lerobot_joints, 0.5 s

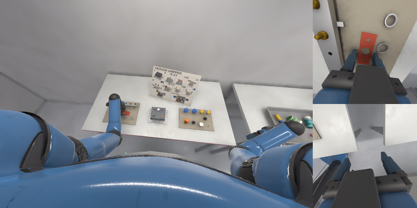R joints 60 27 76 0 -103 -60, 336 -661 150, 0 0 -100, 0 -100 0, 94. L joints 19 15 71 0 -86 -115, 498 360 24, 0 0 -100, -99 11 0, 50. Torso joints 834. Base. Head 6 59. Camera 98 8 894, 51 5 -86, 10 -99 0
{"right_j1.pos": 60.2, "right_j2.pos": 26.7, "right_j3.pos": 75.8, "right_j4.pos": 0.0, "right_j5.pos": -102.5, "right_j6.pos": -60.2, "right_grip.pos": 100, "left_j1.pos": 18.9, "left_j2.pos": 14.6, "left_j3.pos": 71.5, "left_j4.pos": -0.2, "left_j5.pos": -85.9, "left_j6.pos": -115.0, "left_grip.pos": 53, "t1.pos": 834.0, "forward.pos": 0.0, "left.pos": 0.0, "turn_left.pos": 0.0, "pan.pos": 5.9, "tilt.pos": 59.2}

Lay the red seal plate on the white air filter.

{"right_j1.pos": 60.2, "right_j2.pos": 26.7, "right_j3.pos": 75.8, "right_j4.pos": 0.0, "right_j5.pos": -102.5, "right_j6.pos": -60.2, "right_grip.pos": 100, "left_j1.pos": 18.9, "left_j2.pos": 14.7, "left_j3.pos": 70.6, "left_j4.pos": -0.2, "left_j5.pos": -85.2, "left_j6.pos": -115.0, "left_grip.pos": 10, "t1.pos": 834.0, "forward.pos": 0.0, "left.pos": 0.0, "turn_left.pos": 0.0, "pan.pos": 5.9, "tilt.pos": 59.2}
